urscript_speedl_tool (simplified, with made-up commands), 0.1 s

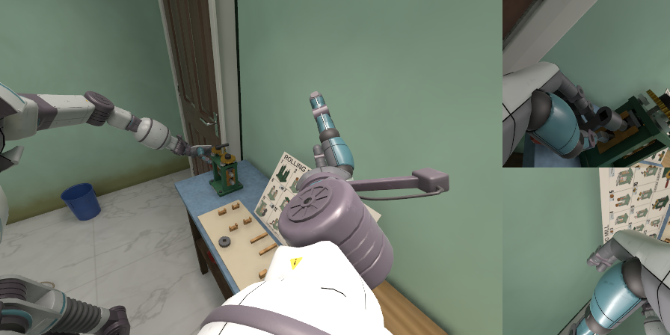R 132 178 393, -3 -41 91, 35 85 40, 119, tips 21 -14 152, 30 130 154, 6 130 154. L -209 641 1027, 52 16 -84, -85 0 -53, 12, tips 21 -40 153, 34 -72 155, 10 -73 154. Camera 721, -1 56 83, 100 1 0

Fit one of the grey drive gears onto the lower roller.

right: speedl(in_tool([0.040, 0.152, 0.025, 0.53, 1.35, 1.53]), a=5)
right: rq_move(0)
right: set_thumb([0.000, 0.000, 0.000])
right: set_index([0.000, 0.000, 0.000])
right: set_middle([0.000, 0.000, 0.000])
left: speedl(in_tool([0.000, 0.001, -0.001, 0.00, 0.00, 0.00]), a=5)
left: rq_move(254)
left: set_thumb([0.000, 0.000, 0.000])
left: set_index([0.000, 0.000, 0.000])
left: set_middle([0.000, 0.000, 0.000])
